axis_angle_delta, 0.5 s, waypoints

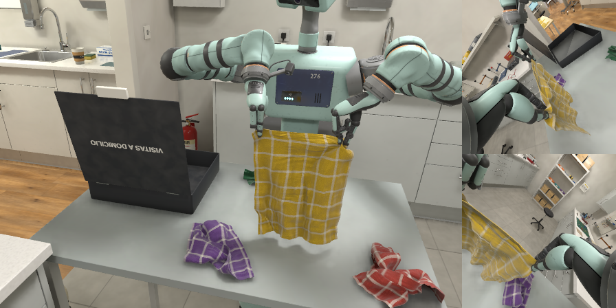R 557 -93 297, 0 7 -100, 100 -1 0, 0, tips 8 36 105, 14 43 105, 5 39 53. L 561 92 295, 0 0 -100, -25 97 0, 0, tips 11 -31 105, 15 -42 105, 5 -38 53. Base. Camera 1309 -8 598, -89 -18 -43, -20 98 1

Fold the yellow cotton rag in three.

right position: 6.8 0.9 -0.1; rotation: 0.05 -1.00 0.02 4.2; thumb: 0.6 1.6 -0.5; index: 0.2 -1.4 -0.6; middle: 0.0 -0.1 0.0
left position: 6.9 1.2 -0.1; rotation: -0.02 -0.99 0.14 2.1; thumb: 0.4 -1.8 -0.7; index: 0.3 1.5 -0.7; middle: 0.0 0.0 0.0
base: 0.0 0.0 0.0
